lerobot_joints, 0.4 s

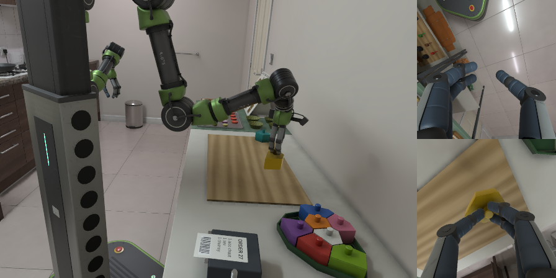R joints 59 8 110 33 -102 123, 338 -565 994, -10 -1 -99, -98 -16 10, 4, tips 0 -11 145, 12 10 147, -12 12 146. L joints 28 -6 128 -34 -107 -122, 348 414 1012, 2 -10 -99, -18 98 -10, 31, tips 0 25 145, 12 -24 146, -12 -24 146. Torso joints 725. Base. Camera -536 -914 1353, 75 56 -35, 61 -79 6
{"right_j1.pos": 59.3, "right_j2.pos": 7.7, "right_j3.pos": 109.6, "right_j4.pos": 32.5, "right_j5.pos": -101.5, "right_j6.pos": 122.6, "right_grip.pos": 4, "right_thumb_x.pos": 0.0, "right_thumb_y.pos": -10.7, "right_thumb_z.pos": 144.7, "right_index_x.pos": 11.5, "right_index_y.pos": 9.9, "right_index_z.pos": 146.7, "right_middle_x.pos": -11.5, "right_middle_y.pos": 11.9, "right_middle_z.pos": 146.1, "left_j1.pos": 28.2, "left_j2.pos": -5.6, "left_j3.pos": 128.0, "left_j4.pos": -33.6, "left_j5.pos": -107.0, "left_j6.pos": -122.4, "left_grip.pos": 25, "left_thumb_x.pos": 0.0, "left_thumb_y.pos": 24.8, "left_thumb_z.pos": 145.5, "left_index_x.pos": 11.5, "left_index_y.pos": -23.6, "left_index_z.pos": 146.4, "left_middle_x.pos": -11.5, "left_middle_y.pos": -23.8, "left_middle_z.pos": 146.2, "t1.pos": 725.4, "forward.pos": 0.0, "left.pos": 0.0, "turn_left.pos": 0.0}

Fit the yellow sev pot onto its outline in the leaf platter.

{"right_j1.pos": 76.2, "right_j2.pos": 14.4, "right_j3.pos": 100.8, "right_j4.pos": 34.2, "right_j5.pos": -103.8, "right_j6.pos": 115.0, "right_grip.pos": 0, "right_thumb_x.pos": 0.0, "right_thumb_y.pos": -2.2, "right_thumb_z.pos": 141.0, "right_index_x.pos": 11.5, "right_index_y.pos": 2.2, "right_index_z.pos": 143.5, "right_middle_x.pos": -11.5, "right_middle_y.pos": 5.6, "right_middle_z.pos": 143.7, "left_j1.pos": 28.2, "left_j2.pos": -5.6, "left_j3.pos": 127.9, "left_j4.pos": -33.7, "left_j5.pos": -107.0, "left_j6.pos": -122.4, "left_grip.pos": 25, "left_thumb_x.pos": 0.0, "left_thumb_y.pos": 25.5, "left_thumb_z.pos": 145.3, "left_index_x.pos": 11.5, "left_index_y.pos": -23.9, "left_index_z.pos": 146.4, "left_middle_x.pos": -11.5, "left_middle_y.pos": -23.6, "left_middle_z.pos": 146.1, "t1.pos": 725.4, "forward.pos": 0.0, "left.pos": 0.0, "turn_left.pos": 0.0}
